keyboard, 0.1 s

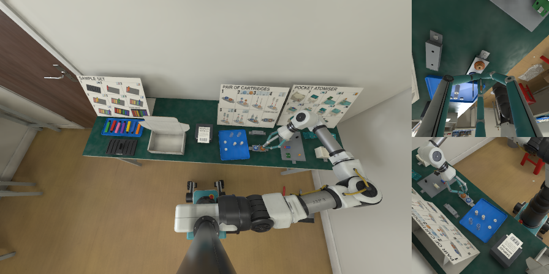R 390 881 271, -39 89 -24, -7 -29 -96, 0, tips 0 -4 199, 4 3 200, -9 5 200. Base. Camera 941, -1 93 36, 100 1 0

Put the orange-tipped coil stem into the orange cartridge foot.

> f1
